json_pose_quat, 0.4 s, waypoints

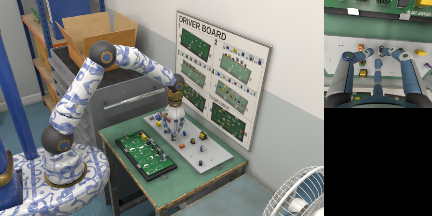R 544 56 60, -1 1 -100, 26 97 1, 24, tips 0 -20 146, 17 10 146, -18 10 147. Base. Camera 92 -902 879, 32 77 -55, 92 -38 -1
{"arm": {"position": [0.544, 0.056, 0.060], "rotation": [0.005, -0.131, -0.991, -0.004], "gripper": 0.024, "thumb": [0.000, -0.020, 0.146], "index": [0.017, 0.010, 0.146], "middle": [-0.018, 0.010, 0.147]}, "base": [0.000, 0.000, 0.000]}

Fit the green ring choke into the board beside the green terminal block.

{"arm": {"position": [0.616, 0.016, 0.053], "rotation": [-0.003, 0.076, -0.997, -0.002]}}
